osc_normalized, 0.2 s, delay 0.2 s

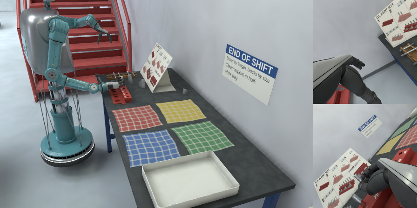R 396 -381 86, 88 47 0, 47 -88 0, 8, tips 15 37 124, 21 60 125, 4 60 125. L 473 98 249, 0 0 -100, -100 0 0, 96, tips 15 12 123, 21 -106 124, 4 -106 125. Base. Camera -324 -1927 834, 49 72 -49, 84 -55 2

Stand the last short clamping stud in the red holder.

[0.004, 0.000, -0.009, 0.000, 0.000, 0.000, 1.00, 0.000, 0.000, 0.000, 0.000, 0.000, 0.000, 0.000, 0.000, 0.000, 0.000, 0.000, 0.000, 0.000, 0.000, 0.000, -1.00, 0.000, 0.000, 0.000, 0.000, 0.000, 0.000, 0.000, 0.000, 0.000, 0.000, 0.000, 0.000]
